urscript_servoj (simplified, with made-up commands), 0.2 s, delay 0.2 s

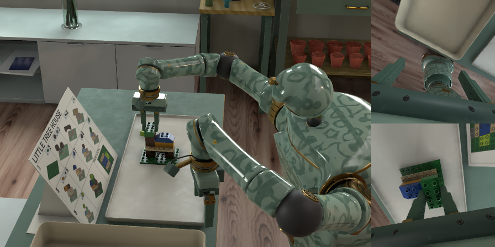R joints 114 73 -90 94 -128 120 -93, 513 -455 914, 0 0 -100, 96 -28 0, 30. L joints 143 39 -99 106 162 -118 107, 462 163 1059, 0 0 -100, 0 -100 0, 110. Torso joints 190. Base. Camera 720 1307 2002, -16 -84 -52, -98 18 1
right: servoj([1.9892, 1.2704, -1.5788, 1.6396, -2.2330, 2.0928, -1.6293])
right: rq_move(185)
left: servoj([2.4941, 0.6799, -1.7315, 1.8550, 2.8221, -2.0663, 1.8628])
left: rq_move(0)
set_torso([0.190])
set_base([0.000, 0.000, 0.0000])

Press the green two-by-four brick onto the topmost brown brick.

right: servoj([1.9796, 1.2693, -1.5775, 1.6415, -2.2310, 2.0821, -1.6198])
right: rq_move(208)
set_base([0.000, 0.000, 0.0001])
